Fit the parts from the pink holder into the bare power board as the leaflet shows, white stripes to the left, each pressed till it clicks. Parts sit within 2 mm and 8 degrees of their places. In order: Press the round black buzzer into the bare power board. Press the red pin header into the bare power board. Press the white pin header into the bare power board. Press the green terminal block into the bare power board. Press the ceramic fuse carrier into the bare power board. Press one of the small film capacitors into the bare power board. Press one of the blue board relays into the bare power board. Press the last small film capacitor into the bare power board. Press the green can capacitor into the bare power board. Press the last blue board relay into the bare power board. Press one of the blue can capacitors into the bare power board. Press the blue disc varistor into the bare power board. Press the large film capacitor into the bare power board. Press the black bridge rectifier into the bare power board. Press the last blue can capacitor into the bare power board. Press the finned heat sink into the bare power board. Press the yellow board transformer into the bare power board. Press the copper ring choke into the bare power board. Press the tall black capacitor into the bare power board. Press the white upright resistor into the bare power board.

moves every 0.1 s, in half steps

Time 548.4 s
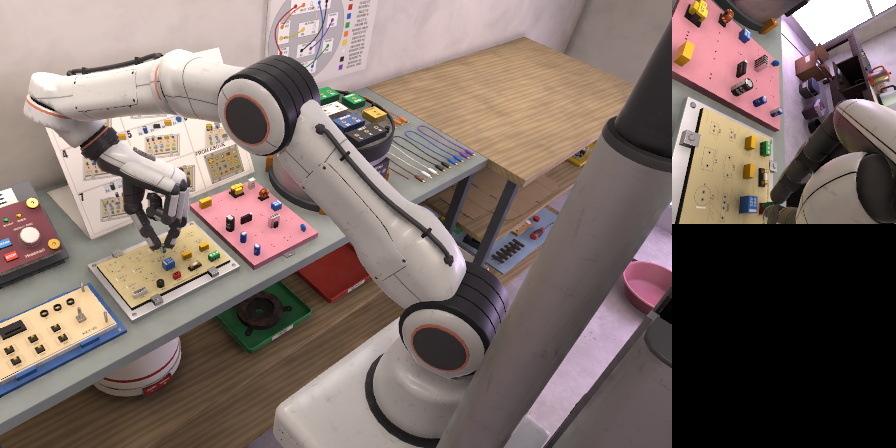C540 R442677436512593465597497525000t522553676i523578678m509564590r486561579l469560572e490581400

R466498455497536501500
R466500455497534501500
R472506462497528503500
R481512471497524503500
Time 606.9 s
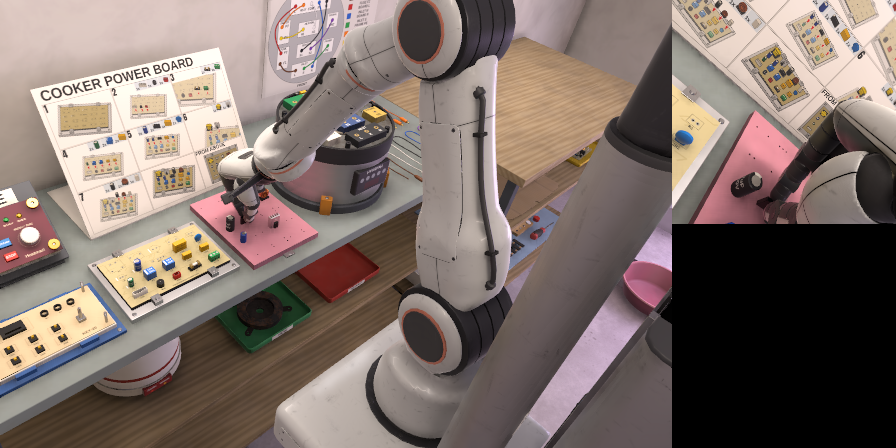C540 R477687477512598516435495576000t522557676i523577678m509561601r486557590l470556581e536546391

Rm500500495r500500496l501501496
Rt501516495r500501496
Ri502485495m500500496r500501496l500501497
Rm500500496r500501496l500501497
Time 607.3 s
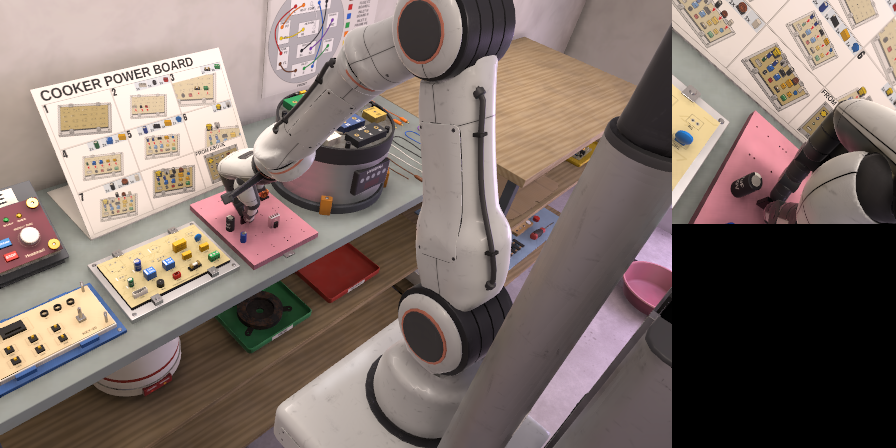C540 R477687477512598516435495576000t521557676i523577678m509562596r486558586l470557577e536546391

R502490501
R502478501m500500496r500501496l500501497
R502468501
R503466499m500501497r499502498l500501498
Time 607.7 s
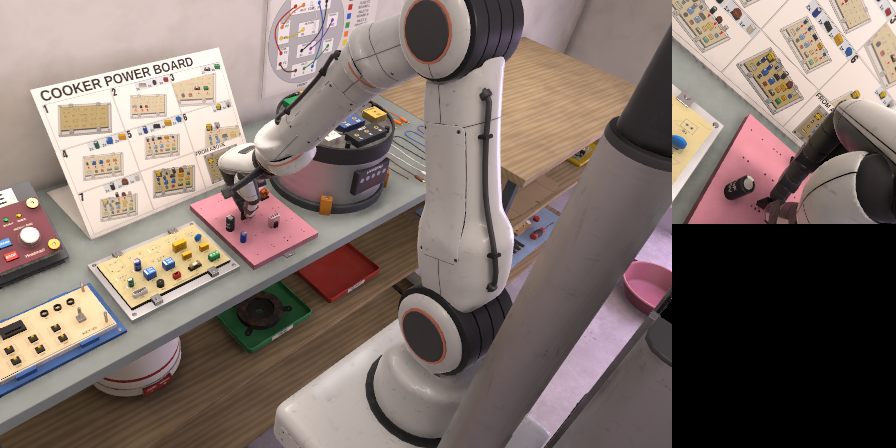C540 R477683477512598517435495576000t521557676i523577678m509562591r486558581l469559573e538545389

R503464499
R503466499500504500500m500502498r499502499
R499470497500508500500
R493482491498520499500
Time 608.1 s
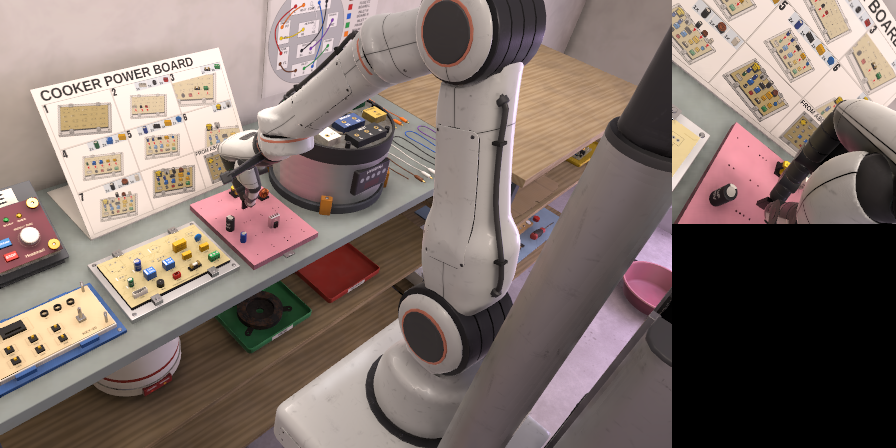C540 R477676477512598517437495577000t521557676i523577678m509564589r485560580l469559572e541543384

R486494486498532499500
R481500482500546500500
R475500480501556498500
R472498479501560498500
